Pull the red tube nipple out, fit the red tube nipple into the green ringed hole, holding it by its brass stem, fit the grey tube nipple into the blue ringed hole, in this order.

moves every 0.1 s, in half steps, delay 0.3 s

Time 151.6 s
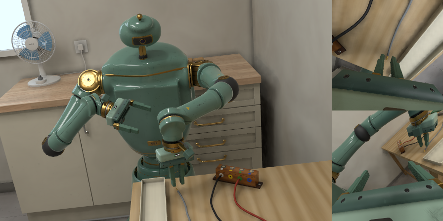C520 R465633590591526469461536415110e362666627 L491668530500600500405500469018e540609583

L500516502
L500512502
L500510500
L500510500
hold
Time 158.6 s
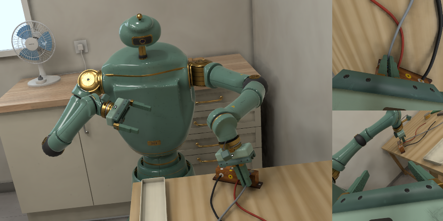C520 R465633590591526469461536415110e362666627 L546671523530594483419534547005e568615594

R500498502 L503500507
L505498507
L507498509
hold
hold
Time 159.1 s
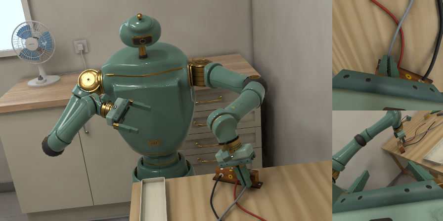C520 R465633590591526469461536415110e362665627 L546671523530594483419534547005e567615593

L505500507
hold
R500498502
L502498502
L498498500
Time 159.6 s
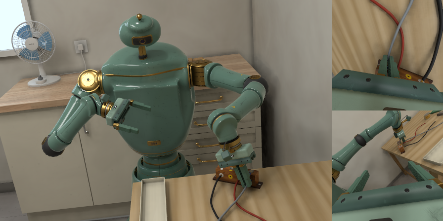C520 R465633590591526469461536415110e362665627 L546671523529594482419534547005e568615594

L498498498
R500500502 L498496500
L500496502
R502500502 L503498507
L505500507
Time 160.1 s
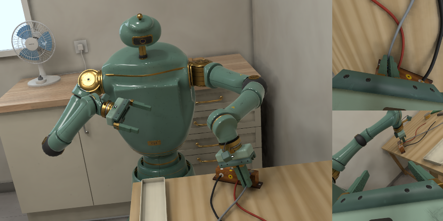C520 R465633590591526469461536415110e362665627 L546671522530594484419534547005e567615593

L507500509
R500498502
hold
L505500507
hold
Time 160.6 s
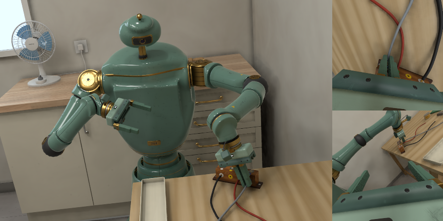C520 R465633590591526469461536415110e362666627 L546671523529594482419534547005e568615594

hold
R500498502 L502500502
L498500500
L496496497
L494492497
R500498502 L496490499
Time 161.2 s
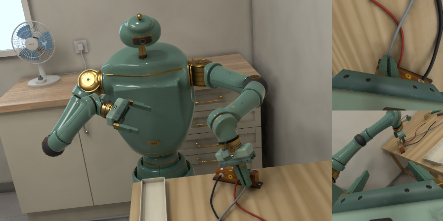C520 R465633590591526469461536415110e362666627 L546671523530594483419534547005e568615594

L497492504
L501496506
L505498507e506492503
L507500507
L507498507
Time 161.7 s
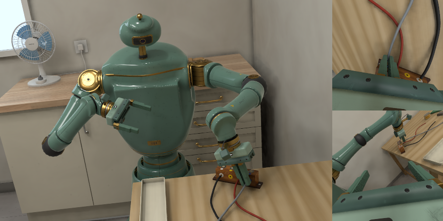C520 R465633590591526469461536415110e362665627 L545669523530594483419534547005e567614593

hold
L505500507
R500498502
hold
hold
R501498504 L502498502
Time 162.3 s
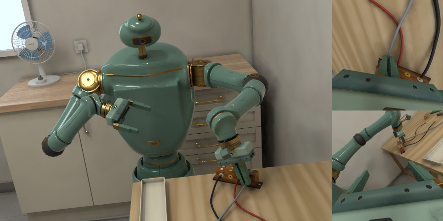C520 R465633590591526469461536415110e362665627 L545669523529594483419534547005e568613594

L498498498
L498500498
L498502498
R500500500 L502502502
L503500505
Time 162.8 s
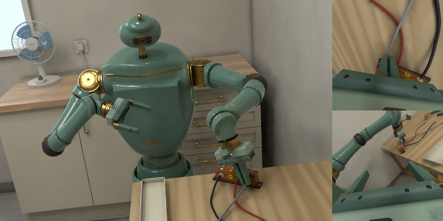C520 R465633590591526469461536415110e362665627 L545669523530594483419534547005e567613593

L505498507
L505500507
L505500507
hold
L504500503
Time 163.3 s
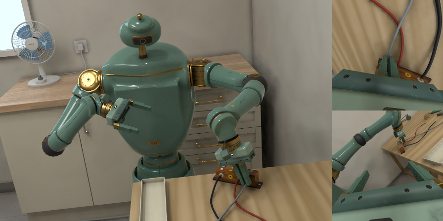C520 R465633590591526469461536415110e362665627 L545670523530594483419534547005e567614593

R500498502
hold
L505500505
L509502507
L511502510
L512502512
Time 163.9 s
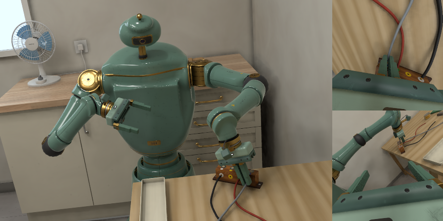C520 R465633590591526469461536415110e362665627 L546670524529594483419534547005e568614594

L514502514
L514502514
R501498504
R504498501 L514502512
hold
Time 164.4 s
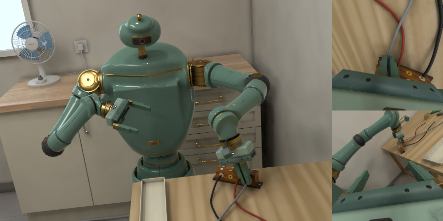C520 R465633590591526469461536415110e362665627 L546670525529594482419534547005e570614595

hold
R499498506 L511500508
hold
hold
R503498505 L505500505
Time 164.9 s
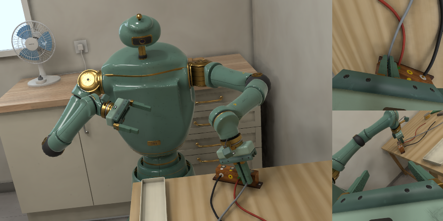C520 R465633589591526469461536415110e362665626 L547670525529594482418534547005e571614596

L502498502
L500496502
L498496500
hold
R499500496 L498496500
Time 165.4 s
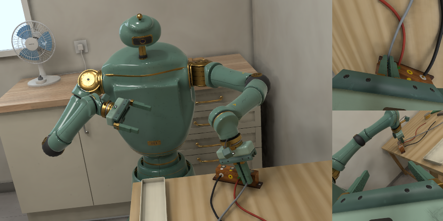C520 R465633590591526469461536415110e362666627 L547670525529594483418534547005e570614595

L496496499
hold
R500498502500498500500
hold
hold
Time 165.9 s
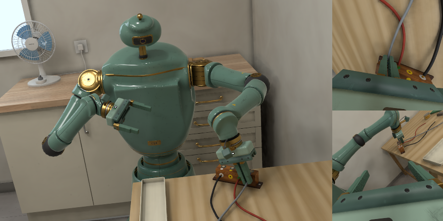C520 R465633589591526469461536415110e362665627 L547670525530594484419534547005e569613595

R499500506500502500500 L498496500
hold
L498496500500500502510
L498498500
L500496502
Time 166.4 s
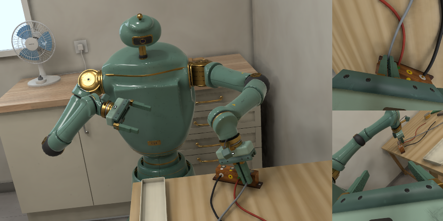C520 R465633590591526469461536415110e362665627 L547670525530594484419534547005e569613595

L495480505
L487460504498500500505
L478450499
L474446488500500498516
L466442471
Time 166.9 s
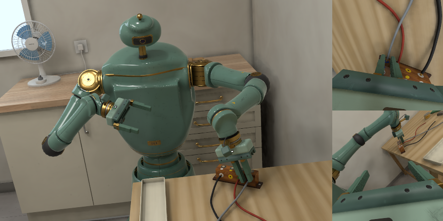C520 R465633590591526469461536415110e362666627 L546667525529594484418534547020e569613595

L458442459500500500509
L462450460
L472464470
L486478484
L495492495
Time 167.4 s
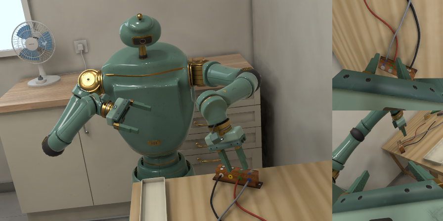C520 R465633590591526469461536415110e362665627 L536652518530594484418534547045e558605589

L500498500
hold
L502500502502500500494
L507512507507498495500
L514526512513494492490
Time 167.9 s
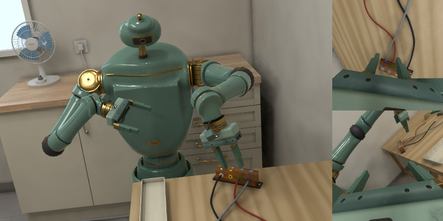C520 R465633590591526469461536415110e362665627 L535650516530594483418534547045e554604587

L520538517520492489500
L525544520524490485491
L527550522527488484500
L525546522525490484497
L521538519518492489500
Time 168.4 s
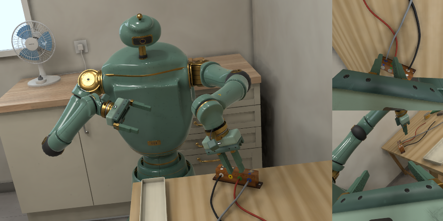C520 R465633590591526469461536415110e362665627 L538655518536593495419534547019e551606586

L520530515511496492500
L518528513
L517526511
L513522508
L509516505
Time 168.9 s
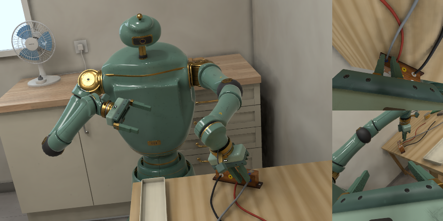C520 R465633590591526469461536415110e362665627 L544666523545588514419534547017e543612583

L506506503
L502502502
hold
hold
hold
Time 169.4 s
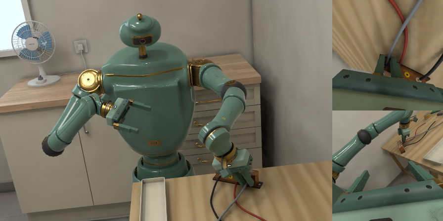C520 R465633590591526469461536415110e362665627 L546671524545588514419534547017e546615584

L500498502500498500483
hold
hold
hold
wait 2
L504498503
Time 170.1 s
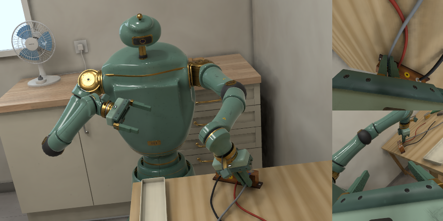C520 R465633590591526469461536415110e362665627 L546671524545588514419534547005e546615584

L507500505
L511500508
L515500510
L513500510502500500500
hold
R502498498 L511500508
hold
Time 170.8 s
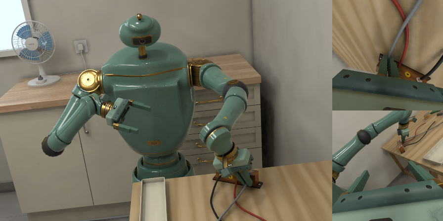C520 R465633590591526469461536415110e362665627 L547671525545589513418534547005e548615585

L513500508
hold
R501498508 L509500505
L505498505
L502498502
L500498500
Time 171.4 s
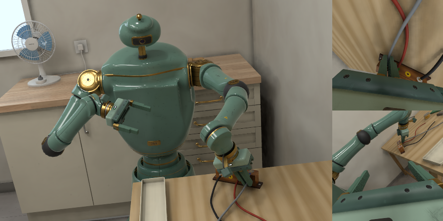C520 R465633589591526469461536415110e362665627 L547671525544589514418533547005e549615585

L498498500
R500498500
R501500496500498500500 L496498499
R501500496
hold
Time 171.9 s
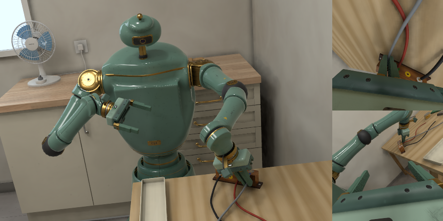C520 R465633590591526469461536415110e362665627 L547671525545588514418534547005e547615585

hold
L496496499498500500510
L496494499
R499498506500502500500 L492480497
L483462493500500500505
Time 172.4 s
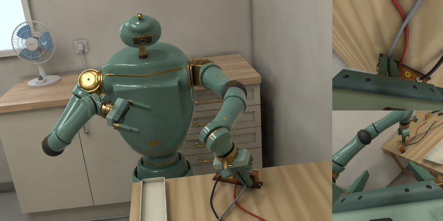C520 R465633589592526470461536415110e362665627 L547671525545588515419534547005e547615584

L472450484
L467450477500500500516
L472462473
L478472472
L483480479e385508499
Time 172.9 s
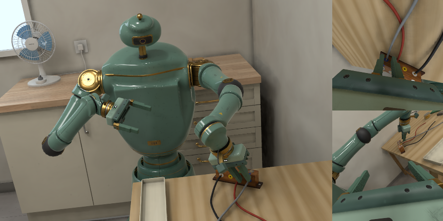C520 R465633590591526469461536416110e362665627 L542663522545588514419534547034e538611583

L487488490e406508506
L496494499e451504505
Le483502504
hold
hold
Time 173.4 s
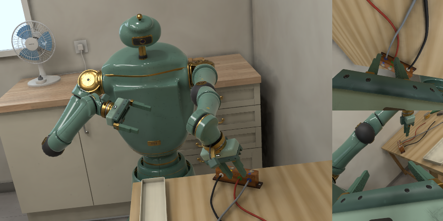C520 R465633590591526469461536416110e362666626 L537657518545588515418534547036e518612582

L500500500
hold
hold
hold
hold
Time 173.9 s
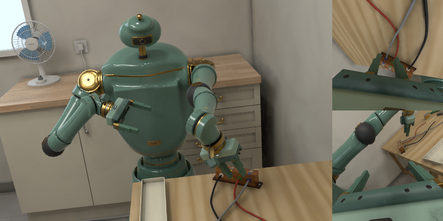C520 R465633590591526469461536416110e362666626 L537657518545588514419534547036e516612582

hold
hold
hold
hold
hold
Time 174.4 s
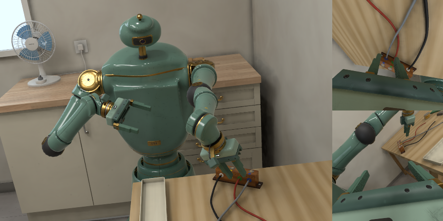C520 R465633590591526469461536416110e362666626 L538657518545588514419534547036e516612582

hold
hold
hold
hold
hold
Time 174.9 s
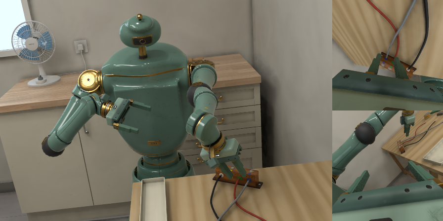C520 R465633590591526469461536416110e362666626 L538657518545588514419534547036e516612582

done
